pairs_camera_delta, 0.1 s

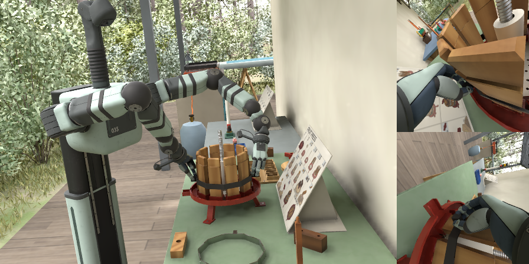R -22 177 1587, 50 85 18, 7 -24 97, 8, tips 11 28 104, 20 48 106, 4 48 105, -8 36 47. L 218 157 1566, -9 97 24, 6 -24 97, 8, tips 15 -29 104, 22 -50 105, 6 -50 104, -9 -36 47. Base. Camera 686, -10 -97 -24

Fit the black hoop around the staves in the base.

R: position x=+0 y=+0 z=+0 grip=-8 thumb thumb_x=+3 thumb_y=+23 thumb_z=-9 index index_x=-2 index_y=-11 index_z=-5 middle middle_x=+1 middle_y=-13 middle_z=-7 ring ring_x=+0 ring_y=-1 ring_z=+1 | L: position x=-1 y=+0 z=+1 rotation rx=+0.0 ry=+0.0 rz=+0.1 grip=-8 thumb thumb_x=+2 thumb_y=-21 thumb_z=-9 index index_x=-4 index_y=+12 index_z=-5 middle middle_x=-1 middle_y=+9 middle_z=-4 ring ring_x=+0 ring_y=+1 ring_z=+0 | base forward=+0 left=+0 turn_left=+0.0
